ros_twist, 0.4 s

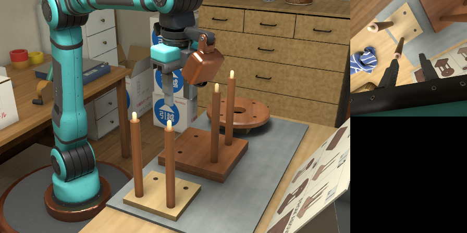R 689 -148 300, 0 0 -100, 19 98 0, 44. Camera 1195 -793 659, -56 70 -45, 78 62 -1

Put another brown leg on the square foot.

twist: {linear: {x: 0.003, y: -0.051, z: -0.001}, angular: {x: 0.01, y: 0.01, z: 0.61}}
gripper: {position: 0.044}
